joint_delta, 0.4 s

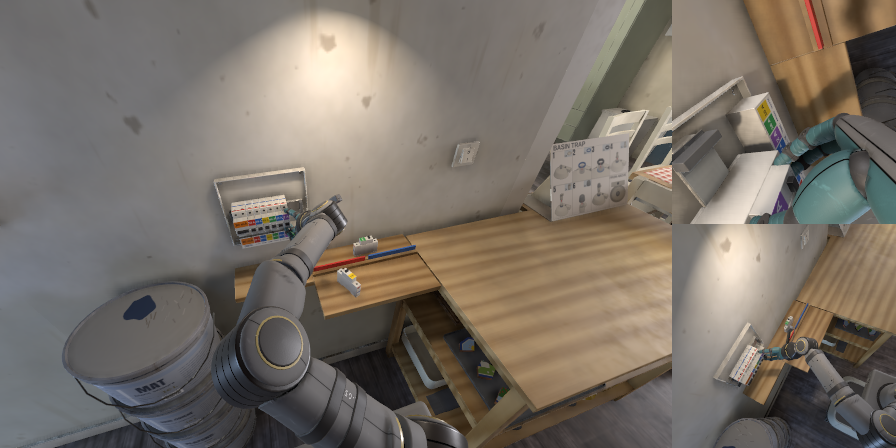R joints -62 54 -85 101 106 60 104, 630 82 1070, 92 40 -2, -4 3 -100, 40, tips 10 13 105, 17 66 105, 3 67 105. Torso joints 542. Base. Head -17 38. Camera 18 133 1527, 75 -23 -62, -29 -96 0

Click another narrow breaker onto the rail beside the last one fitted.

R473496482522490490485485t503514498i500491499m500494499 B501500500 E501500
